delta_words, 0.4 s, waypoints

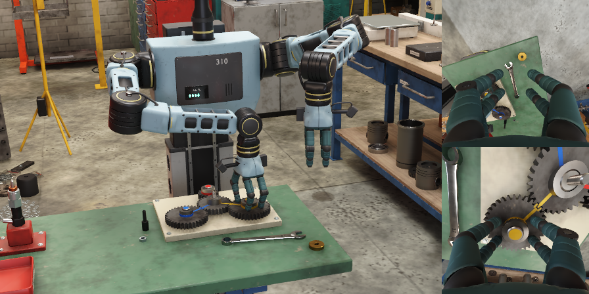R 48 743 1627, 0 100 0, -42 0 91, 45, tips 18 -29 131, 19 32 131, -19 30 131, -19 -32 131. L 208 569 1484, 0 100 0, -7 0 -100, 37, tips 19 27 131, 19 -27 131, -19 -26 131, -19 27 131. Base. Camera 796, -1 34 94, 100 4 0

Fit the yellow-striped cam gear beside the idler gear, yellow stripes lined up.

R left 1 up 9 near 1 tipaway 0 close 2t500501500i500498500m500500500r500501500 L down 8 near 2 tipaway 0 close 1t500501499i500499499m500500500r500501500 B500500500
